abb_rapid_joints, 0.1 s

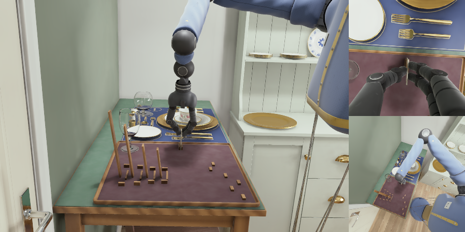R joints 104 23 -123 117 -70 -3 -10, 636 -123 82, 3 -17 -98, -98 -18 0, 0, tips 0 -10 177, 15 11 178, -15 11 178. Torso joints 893. Base. Camera 474 1110 510, 15 -95 -28, -99 -16 3
MoveAbsJ [103.5,23.2,-122.8,117.1,-70.2,-2.6,-9.9], vmax, fine, tool0;
g_MoveTo 0.0;
Set_thumb [0.0,-10.0,176.8];
Set_index [15.2,11.1,178.2];
Set_middle [-15.2,10.9,178.4];
Set_torso [892.5];
Set_base [0.0,0.0,0.0];

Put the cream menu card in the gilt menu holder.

MoveAbsJ [103.7,23.3,-122.7,117.3,-70.3,-2.4,-9.8], vmax, fine, tool0;
Set_thumb [0.0,-3.0,174.1];
Set_index [15.2,6.4,176.3];
Set_middle [-15.2,5.6,176.6];
